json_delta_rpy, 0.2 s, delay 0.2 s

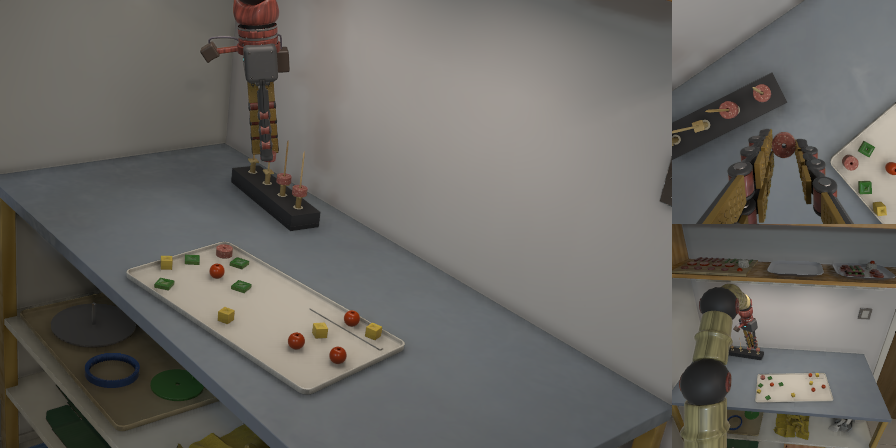R 737 222 152, 14 -5 -99, -30 -95 1, 24. Base. Camera 134 -1196 691, 43 81 -40, 90 -42 12

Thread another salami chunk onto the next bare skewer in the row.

{"arm": {"position": {"x": 18.4, "y": 40.1, "z": 13.2}, "rotation": {"roll": 0.1, "pitch": 0.3, "yaw": 2.9}, "grip": 0.09}}
